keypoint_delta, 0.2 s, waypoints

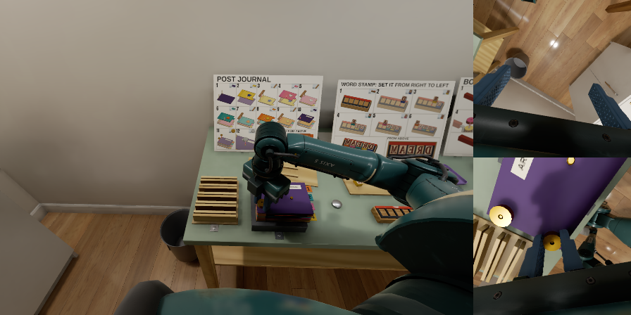R 68 449 318, 1 100 0, 66 0 -75, 22. L -414 126 64, 0 100 0, -93 0 -37, 110. Base. Head -22 42. Camera 540, 0 67 74, 100 0 0

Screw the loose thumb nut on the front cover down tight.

R501500499512500486483500518 L500500500 B500500500
